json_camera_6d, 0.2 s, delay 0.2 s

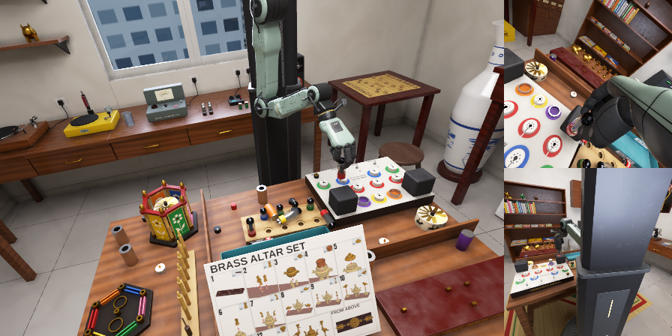R 334 -25 1006, 15 81 56, 32 50 -80, 21, tips 20 35 148, 31 76 150, 8 75 150, -13 51 67. Base. Camera 818, -10 -82 -56
{"arm": {"position": [0.334, -0.025, 1.006], "rotation": [0.934, -0.304, 0.188, 0.325, 0.498, -0.804], "gripper": 0.021, "thumb": [0.020, 0.035, 0.148], "index": [0.031, 0.076, 0.150], "middle": [0.008, 0.075, 0.150], "ring": [-0.013, 0.051, 0.067]}, "base": [0.000, 0.000, 0.000]}

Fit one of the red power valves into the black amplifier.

{"arm": {"position": [0.399, -0.018, 1.050], "rotation": [0.972, -0.215, 0.099, 0.202, 0.536, -0.819], "gripper": 0.006, "thumb": [0.024, 0.070, 0.135], "index": [0.028, 0.057, 0.144], "middle": [0.007, 0.057, 0.142], "ring": [-0.013, 0.051, 0.068]}, "base": [0.000, 0.000, 0.000]}
